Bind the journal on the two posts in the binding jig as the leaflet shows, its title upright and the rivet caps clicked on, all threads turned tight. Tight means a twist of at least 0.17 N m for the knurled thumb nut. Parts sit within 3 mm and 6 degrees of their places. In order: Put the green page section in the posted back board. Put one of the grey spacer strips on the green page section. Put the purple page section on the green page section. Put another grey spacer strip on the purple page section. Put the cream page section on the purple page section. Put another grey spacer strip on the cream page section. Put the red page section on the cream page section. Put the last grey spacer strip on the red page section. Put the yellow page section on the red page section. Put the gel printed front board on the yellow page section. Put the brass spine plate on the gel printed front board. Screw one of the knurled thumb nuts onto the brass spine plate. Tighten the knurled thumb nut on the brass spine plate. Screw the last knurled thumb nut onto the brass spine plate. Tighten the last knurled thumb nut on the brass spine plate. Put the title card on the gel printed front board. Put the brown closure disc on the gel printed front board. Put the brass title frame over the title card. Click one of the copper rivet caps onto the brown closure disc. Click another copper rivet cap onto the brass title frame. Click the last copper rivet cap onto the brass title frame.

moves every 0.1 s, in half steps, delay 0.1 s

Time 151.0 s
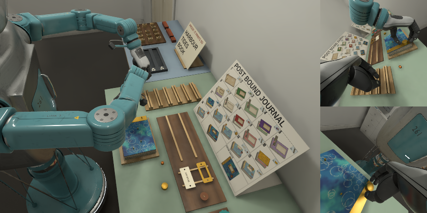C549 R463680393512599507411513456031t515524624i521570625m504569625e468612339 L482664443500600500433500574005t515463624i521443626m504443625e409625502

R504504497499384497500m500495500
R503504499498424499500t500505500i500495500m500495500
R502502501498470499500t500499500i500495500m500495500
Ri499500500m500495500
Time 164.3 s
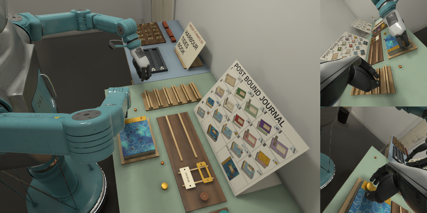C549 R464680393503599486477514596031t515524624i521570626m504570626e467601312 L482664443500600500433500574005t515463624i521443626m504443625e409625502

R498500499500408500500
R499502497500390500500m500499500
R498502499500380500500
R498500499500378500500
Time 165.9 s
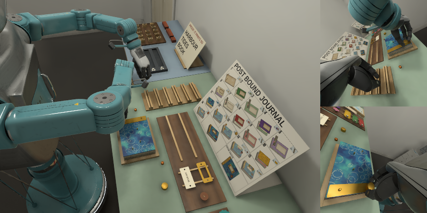C549 R463681393506599511453512412020t515529624i521565626m504563626e467612344 L482664443500600500433500574005t515463624i521443626m504443625e409625502

R499500502500616500500e507514457
R499500502500620500500i499493499m501496499
R497500505500620500500m501495499e505508434
R499502506500622500500m501493498
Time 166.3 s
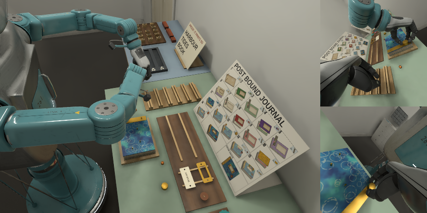C549 R464681392512599502404512474017t515531624i522562625m504564625e468614333 L482664442500600500433500574005t515463624i521443626m504443625e409625502

R502502505503622499500i499495498e500498418
R504502506503620499500
R505502504503618499500e493484421
R505502504501616498500
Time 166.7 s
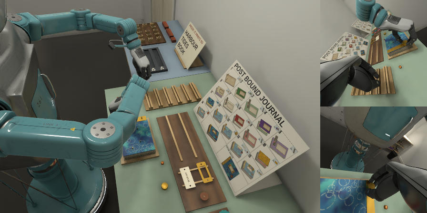C549 R463681393510599492419513557017t517530624i522562625m504563625e468613316 L482664443500600500433500574005t515463624i521443626m504443625e409625502

R505500503501606498500
R506500501503594499500
R506500501503586499500
R504500500501584498500t498509498m500495498e493502477
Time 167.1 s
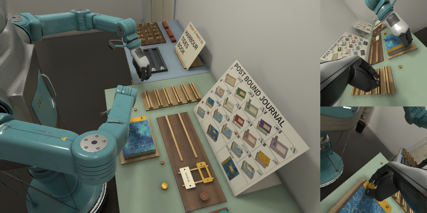C549 R463681393502599487479513597017t517530624i522562625m504563625e466607308 L482664443500600500433500574005t515463624i521443626m504443625e409625502

R505500498501586498500e493526481
R505500498501592498500
R507502499498600499500
R505502498498608499500
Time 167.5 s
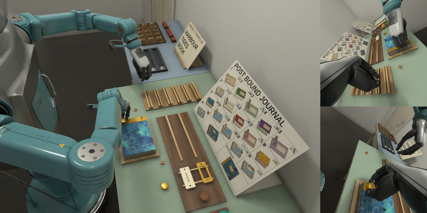C549 R463681393494599488541513590017t516530624i522562625m504563625e466613307 L482664443500600500433500574005t515463624i521443626m504443625e409625502

R505500498501616498500
R504500495501620498500e509532569
R504500495498620499500
R503502495498622499500e502528588
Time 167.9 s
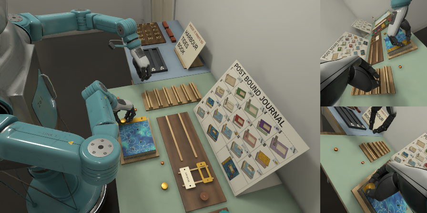C549 R464680393488599497595513530018t515530624i522563625m504562625e467621319 L482664443500600500433500574005t515463624i521443626m504443625e409625502

R497502496498622499500e505494591
R497502496498620499500e506452594
R497502496498620499500e501448580
R497500496498614499500e496464564
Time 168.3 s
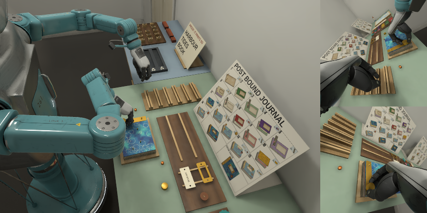C549 R464681393489599507584513447018t513530624i522562625m504562625e468615337 L482664443500600500433500574005t515463624i521443626m504443625e409625502

R496500498498572499500t503510497i499496499
R498500499500528500500t503507498i499497499m500497499
Rt502502500i500499500m500499500
R498498499500500500500t501499500i500500499m500501500
